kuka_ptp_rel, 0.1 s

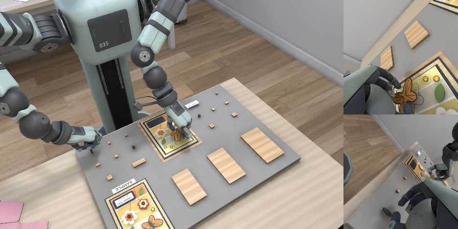R joints 143 41 7 110 0 -39 -105, 430 -232 847, 0 0 -100, 6 100 0, 6, tips 14 26 90, 15 53 92, 6 36 62, -8 34 55. L joints 123 -4 51 96 62 5 24, 531 28 840, 0 0 -100, -95 -30 0, 20, tips 13 -16 91, 14 -61 92, 6 -37 57, -8 -35 51. Torso joints 629. Base. Camera 1006 -243 1516, -61 32 -73, 51 86 -5

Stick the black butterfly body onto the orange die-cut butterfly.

R: PTP_REL {A1 -0.88, A2 0.05, A3 -0.13, A4 0.11, A5 -0.33, A6 0.75, A7 -0.46}
R: GRIP(5.6)
L: PTP_REL {A1 -0.72, A2 -0.23, A3 -0.41, A4 -0.25, A5 -0.30, A6 0.56, A7 0.12}
L: GRIP(17.0)
